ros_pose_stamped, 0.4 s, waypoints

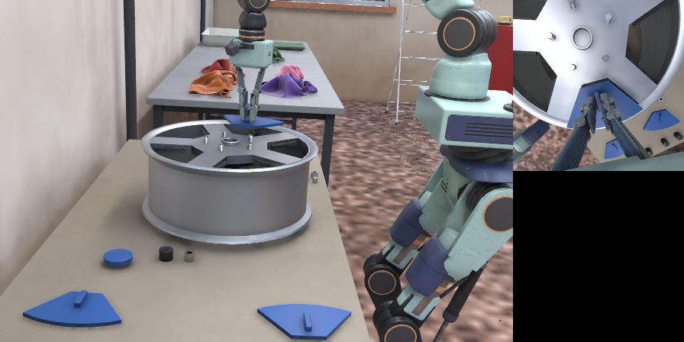R 527 -39 230, 0 0 -100, 97 -26 0, 11. Base. Camera 432 1375 567, 4 -94 -33, -100 -6 5
pose: {position: {x: 0.5267, y: -0.0391, z: 0.2296}, orientation: {x: -0.794, y: -0.608, z: 0.001, w: 0.001}}
gripper: {position: 0.0106}
base: {forward: 0.0000, left: 0.0000, turn_left: 0.000}

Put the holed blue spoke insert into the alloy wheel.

pose: {position: {x: 0.5267, y: -0.0392, z: 0.2126}, orientation: {x: -0.794, y: -0.608, z: 0.000, w: 0.000}}
gripper: {position: 0.0000}
